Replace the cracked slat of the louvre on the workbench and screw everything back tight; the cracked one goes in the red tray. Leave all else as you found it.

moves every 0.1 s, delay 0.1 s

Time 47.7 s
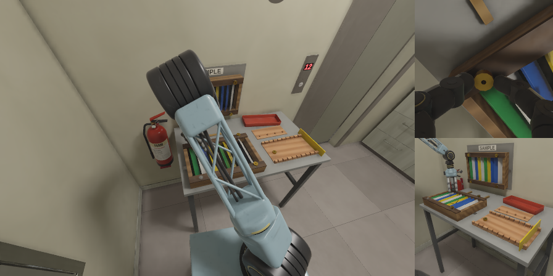C545 R472678420500600500592500461024t500475676i530605671m500522678r470605671e481539328

R509497491500502500500t500496499i500502499m500504500r500502499
R505498482500506500500t500496499i500510494m500506500r500510494
R504499477500510500500t500498499i500513491m500506501r500513491
R508499478500511500500i500514490r500514490
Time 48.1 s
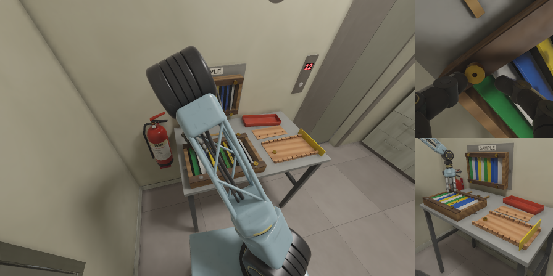C545 R474677414499600500589501454036t500467676i530613666m500526677r470613666e482536324

R515499485500511499500i500510492r500510492
R520500493500511499500t500502500i500507494r500507494
R520500502500511500500m500501500
R519500512500511500500
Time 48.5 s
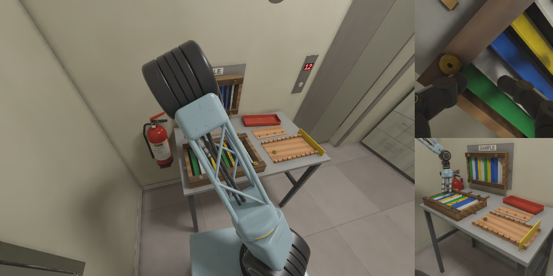C545 R482677411499600500580501440035t500470675i530623658m500528678r470624658e484534321

R513500520500512500500
R502500522500511500500i500501499r500501499
R493500519500511500500
R485500515500511500500
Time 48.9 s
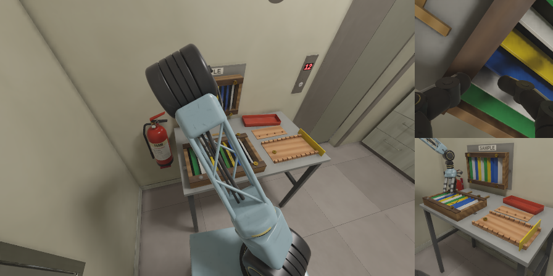C545 R483677418499600500571500430035t500470675i530624657m500528678r470624657e482538325

R480500506500511500500
R477500497500510500500
R477500490500510500500t500498501
R479501482500510500500
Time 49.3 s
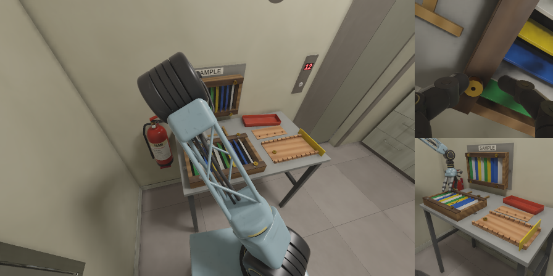C545 R473677418500600500558500419038t500467676i530625657m500528678r470625657e476540324

R485501477500510500500
R495500476500510500500t500502500
R506499480500511500500t500503500
R513499484499511500500
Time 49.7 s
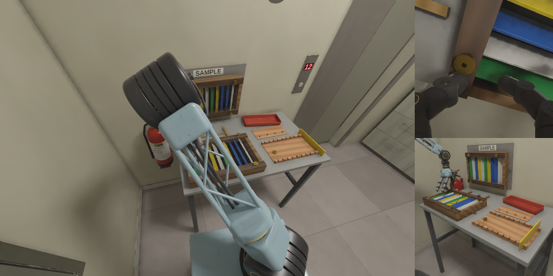C545 R471677410500600501547501412038t500467676i530625657m500528678r470625657e474538317

R519500492499511500500t500504500
R523500501500511499500
R520500511500511500500t500501500
R513500517500511500500t500499500
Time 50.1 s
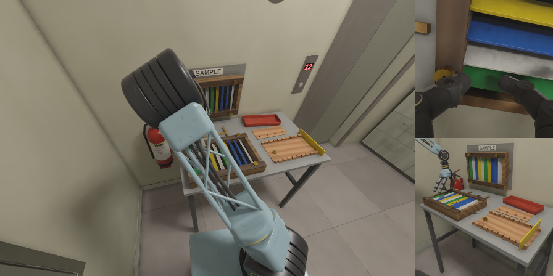C545 R479677410500600500532501405033t500472676i530625657m500529678r470625657e475537317

R504500520500511500500
R495500520500510500500t500497500
R486500515500510500500
R479500510500511500500t500498500
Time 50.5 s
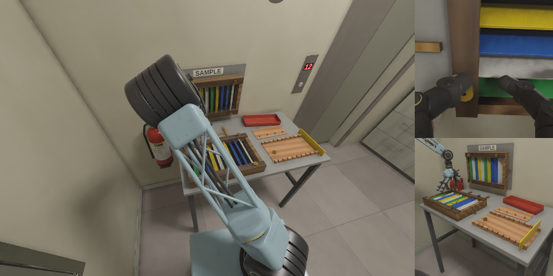C545 R478677416500600500519500402034t500471676i530625657m500529678r470625657e472542321

R479501507500509500500
R486504508t500498500
R495505508
hold
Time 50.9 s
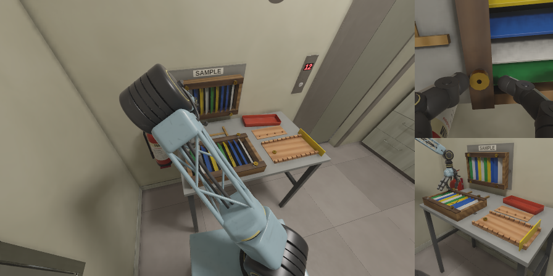C545 R472678420500600500511500401037t500469676i530625657m500529678r470625657e468546322

Rt500501500
Rt500501500
hold
hold
R501498495e496500495
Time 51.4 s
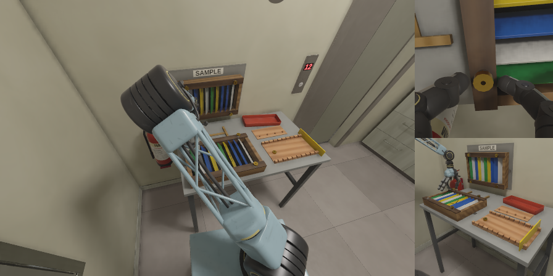C545 R472678420500600500512500401036t500469676i530625657m500529678r470625657e469546323

R500497490e492500489
R492497487e486503485
R484498487e486503485
R485500482
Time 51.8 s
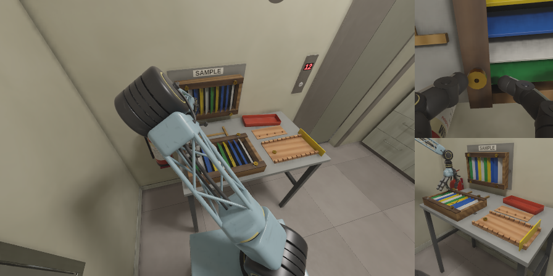C545 R471677417500600501511501401040t500466677i530625657m500529678r470625657e464546317

R493500478t500505499
R506500478
R515500482t500505499
R524500490
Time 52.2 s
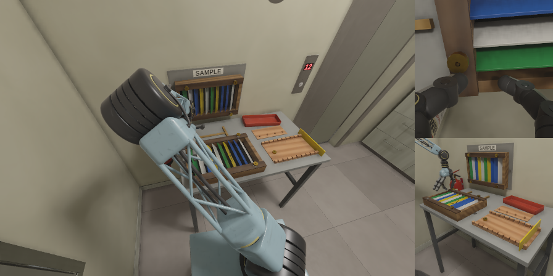C545 R469677409500600501512501401037t500469676i530625657m500529678r470625657e465542312

R528500500t500502500
R524500511
R517500518t500499500
R506500522t500497501
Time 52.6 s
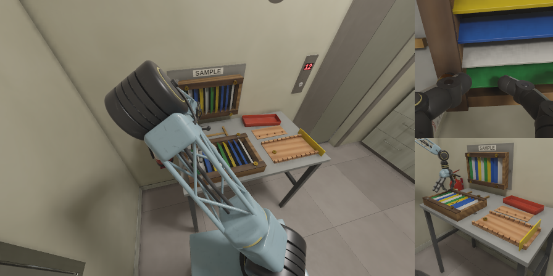C545 R478677410500600500512500401032t500473675i530625657m500529678r470625657e468542316

R496500521
R485500515
R478499509t500497500
R474500499
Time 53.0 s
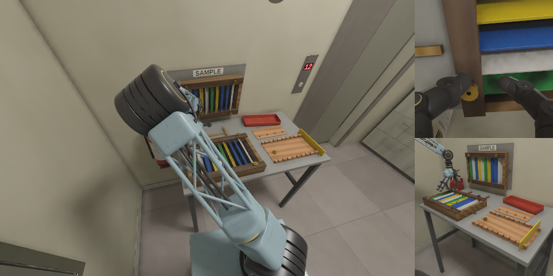C545 R476676417500600500511500401036t500470676i530625657m500529678r470625657e466546319

R474501490
R483501482t500501500
R493500478t500502500
R505499478t500503500
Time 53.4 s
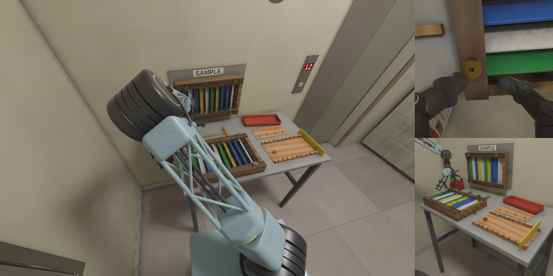C545 R468676412500600501512501401039t500466676i530625657m500529678r470625657e464544314

R515500481
R525500489t500504499
R530501499t500502500
R527500511
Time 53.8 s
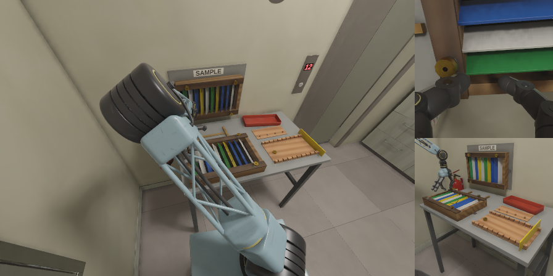C545 R475676408500600501512501401034t500471675i530625657m500529678r470625657e467540313

R519500519
R507500523t500499500
R495500524t500499500
R483500518
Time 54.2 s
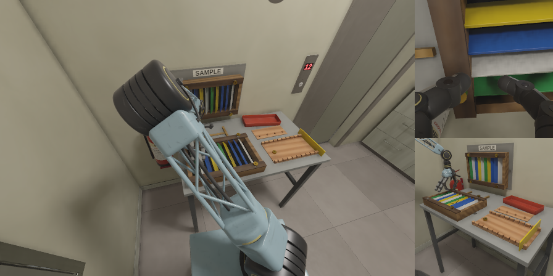C545 R479676416500600500512500401035t500470676i530625657m500529678r470625657e468544319

R477501512t500499500
R483503508
R492505507t500499500
R499504505
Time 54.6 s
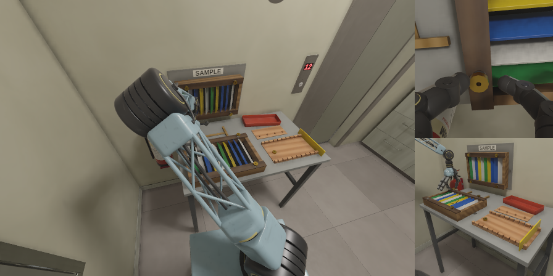C545 R473677420500600500511500401036t500470676i530625657m500529678r470625657e466548321

hold
hold
hold
hold
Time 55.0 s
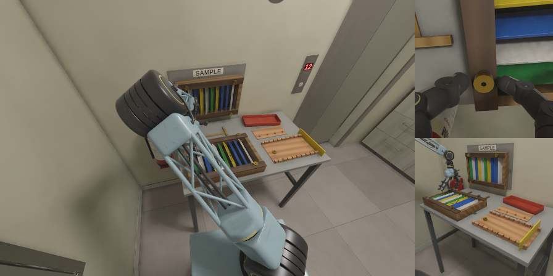C545 R472678420500600500512500401036t500469676i530625657m500529678r470625657e465548322

Rt500503500m500497500
R500499500t500505500m500495500
hold
Rt500505500m500495500
Rt500505500m500495500
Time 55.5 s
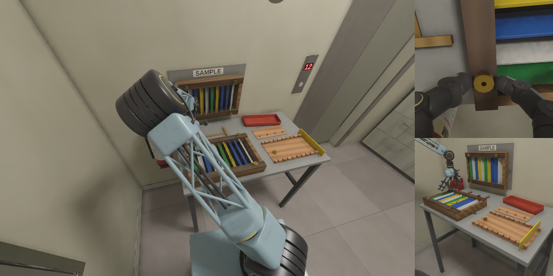C545 R472678420500600500512500401027t500474676i530625657m500524678r470625657e465548322

Rt500505500m500495500
Rt500502500m500496499
R500500499500497500500t500507497i500495504m500488495r500495504
R500500499500480500500t500513495i500493506m500479491r500493506e506497502
R500500500500462500500t500515494i500493506m500477490r500493506
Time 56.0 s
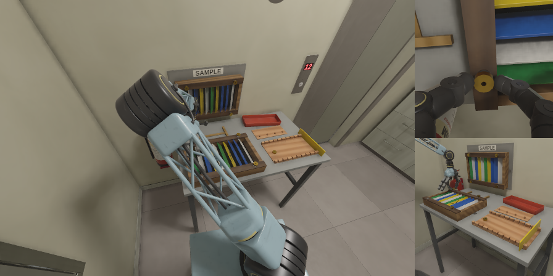C545 R472678420500600500515500401023t500476676i530623658m500521678r470623658e466547322

R501499500500451500500t500516494i500492506r500492506
R500498500500449500500i500492506r500492506
R500499500500449500500i500492506r500492506
R500499500500450500500i500492505r500492505
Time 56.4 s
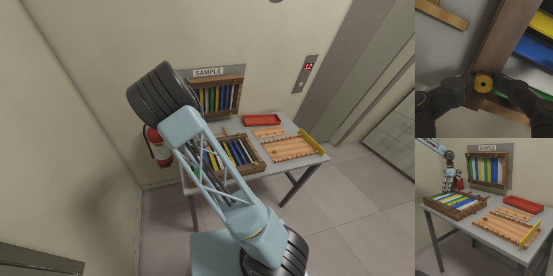C545 R472677420500600500573500431021t500476675i530613666m500521677r470613666e475542325

R501499499500449500500i500492505r500492505
R501499499500448500500i500492505r500492505
R501499499500447500500i500492505r500492505
R501498499500447500500i500492504m500478492r500492504
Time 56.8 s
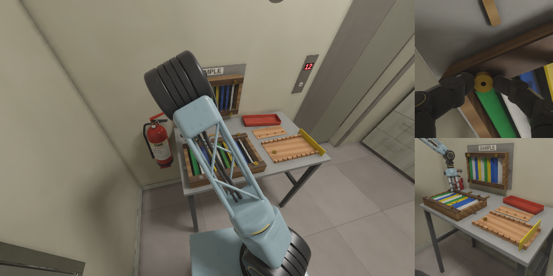C545 R472677420500600500600500496021t500476675i530604672m500521677r470604672e484539328

R501499499500447500500
R501499500500447500500
R501499500500447500500i500496502m500478491r500496502
R501499499500447500500
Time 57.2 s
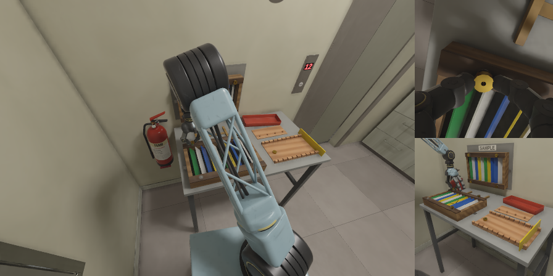C545 R472677421500600500576500565021t500476675i530597675m500521678r470597675e493536332

R501499499500447500500
R501499500500447500500
R501499500499447500500e519497509
R501499500499447500500
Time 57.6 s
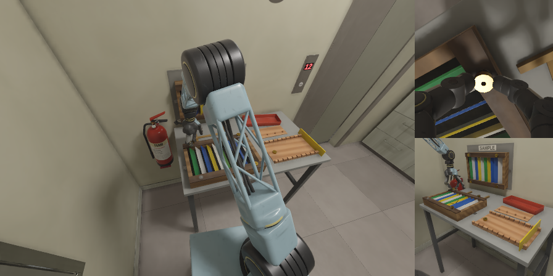C545 R472677421500600500503500600021t500477675i530594677m500521678r470594677e501535335

R501499500500447500500
R501498499500446500500
R501498499500446500500
R501499500500447500500
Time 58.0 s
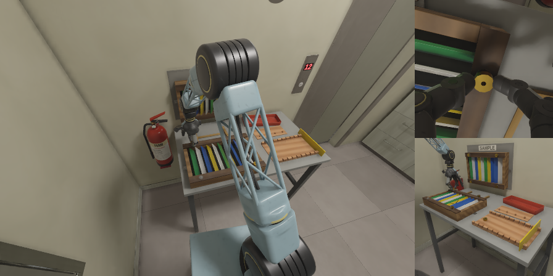C545 R472677420500600500441500581021t500477675i530594677m500521678r470594677e509534339

R501499500500447500500
R500499500500447500500
R500499499500447500500
R500500499500447500500
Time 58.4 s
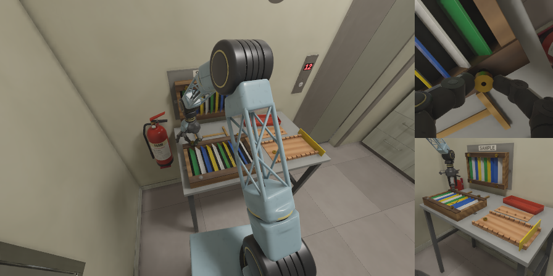C545 R472677420500600501402500520021t500477675i530594677m500521678r470594677e518535343

R501500500500447500500
R500500500500447500500
R500500500500447500500
R500500499500447500500
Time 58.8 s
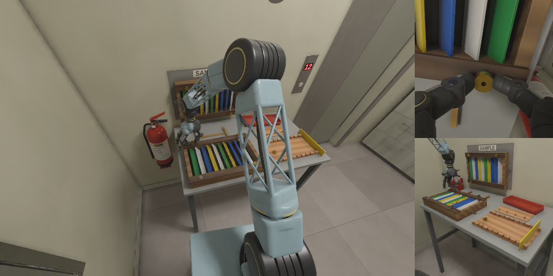C545 R472677420500600500414500449021t500477675i530594677m500521678r470594677e526537347

R500500500500447500500
R500499500500448500500e519507509
R500498500500462500500
R500497499500481500500
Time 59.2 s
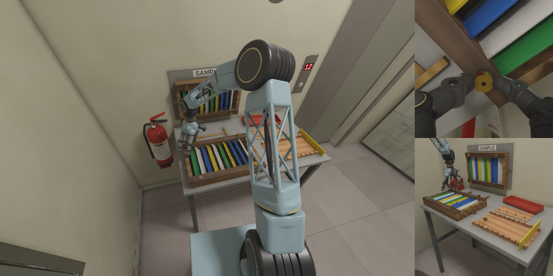C545 R472677420500600500470500405021t500477675i530594677m500521678r470594677e534539350

hold
hold
hold
R500498500
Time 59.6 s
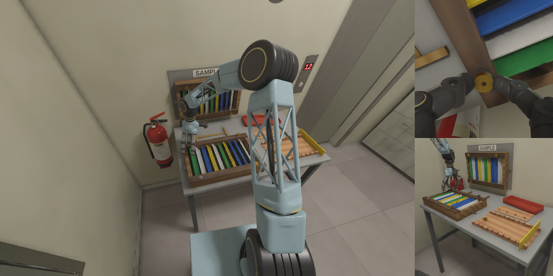C545 R472676420500600500478500402021t500477675i530594677m500521678r470594677e534539350

R500495500
R502491500500502500500
R505488500500505500500
R514486500500513500500
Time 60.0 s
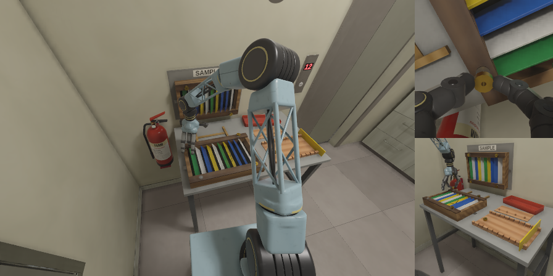C545 R473673420500600500475500403021t500477675i530594677m500521678r470594677e535537348

R525487501500523500500
R539490501499535500500
R549495502499545500500
R556498502499551500500
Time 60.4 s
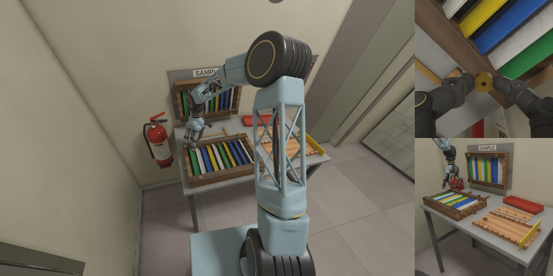C545 R487669420500600500436500423021t500477675i530594677m500521678r470594677e538532342

R559499501500554500500
R560499501500554500500
R560499501500555500500
R559500502499555500500
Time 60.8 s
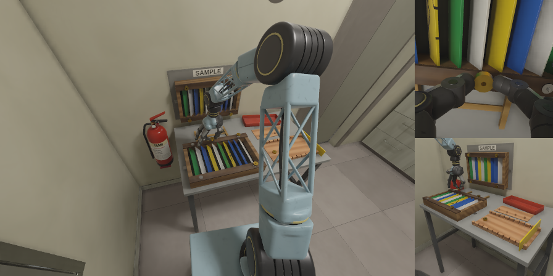C545 R510669421499600500401499488021t500477675i530594677m500521678r470594677e540527336

R559500502499555500500
R559500501500554500500
R559500501500555500500
R559499501500555500500
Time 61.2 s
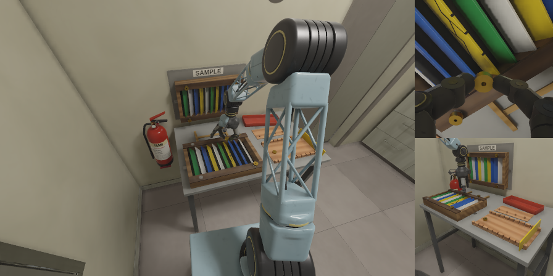C545 R534669421499600501420498560021t500477675i530594677m500521678r470594677e543525333

R559500501500555500500
R559500501500554499500
R559500501500554499500
R559500502500555499500
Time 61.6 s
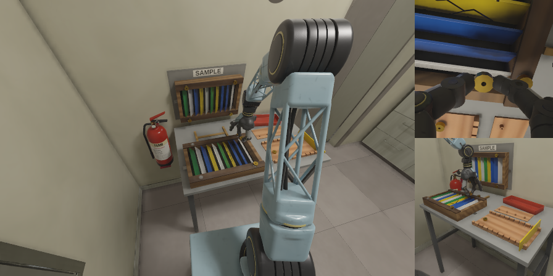C545 R558669421500600501484499599021t500477675i530594677m500521678r470594677e544525333

R560500502500555499500
R559499501500555499500
R558500501501554499500
R557501502501553499500
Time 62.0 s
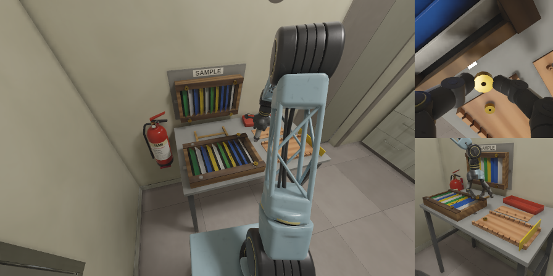C545 R581669422501600501557498582021t500477675i530594677m500521678r470594677e545528337

R555503501501551499500
R547508501500544500500
R537515501500535500500
R526523501500524499500e501518522
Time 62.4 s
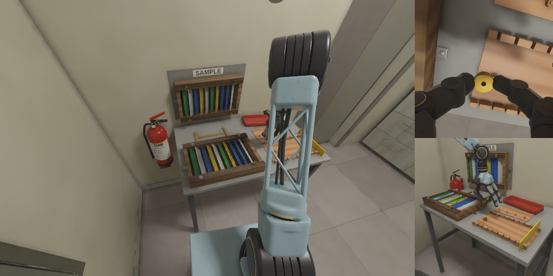C545 R601672422502600500594498533021t500477675i530594677m500521678r470594677e548534344

R517530501500516499500e501518521
R510533500500510499500e502518519
R508533500501507499500e505517517
R506529500501505499500e504515514
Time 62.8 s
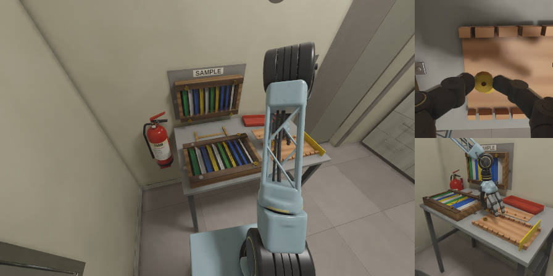C545 R606685422503600500599498515021t500477675i530594677m500521678r470594677e549541353

R504524500500504500500e504512512
R502518500500502500500e503509509
R501512500e502506505
R500506500e501503502
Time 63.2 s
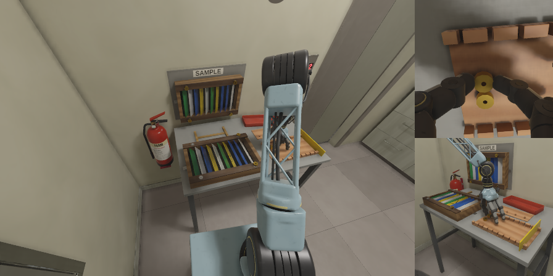C545 R607693422503600500599497512021t500477675i530594677m500521678r470594677e550546357

R500503500
R500501500
hold
hold
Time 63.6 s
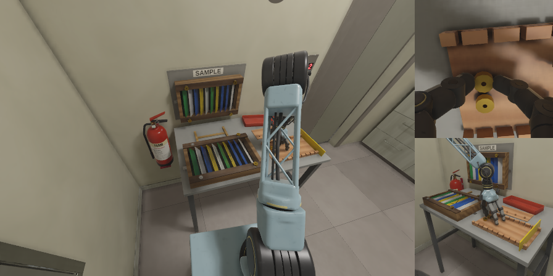C545 R607694422503600500599497512021t500477675i530594677m500521678r470594677e551546357

R500500500500501500500
R500501500
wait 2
R500500500t500507498m500488496
R500499500t500499500m500499500
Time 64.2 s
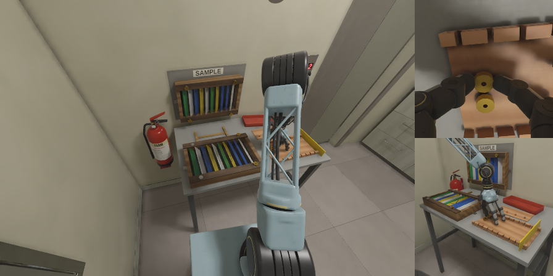C545 R607694422503600500599497511021t500477675i530594677m500521678r470594677e551546357

Rm500501500
Rt500499500
hold
Rt500499500m500500499
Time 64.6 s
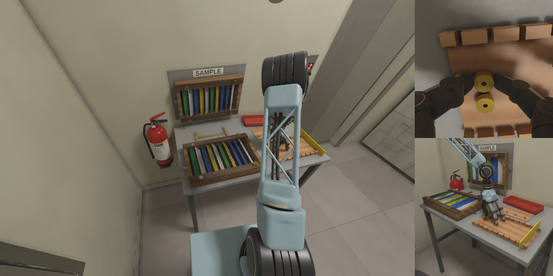C545 R607694422503600500599497511025t500475676i530594677m500523678r470594677e550546357

R500498500t500495500i500502499m500504500r500502499
R500496500t500492500i500516491m500507500r500516491
R500492500i500523487m500507500r500523487
R500489499t500496500i500523485m500504500r500523485
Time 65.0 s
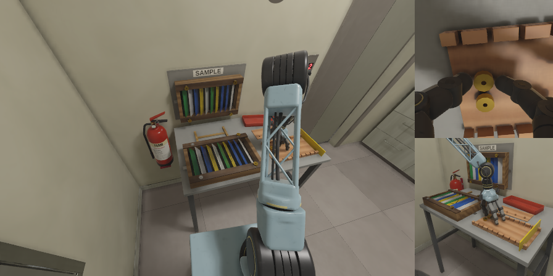C545 R607693422503600500599497511034t500470676i530602673m500527678r470602673e550545356

R500484500t500499500i500516489m500501500r500516489
R500480500
R500476500i500508493r500508493
R500474500i500505496r500505496
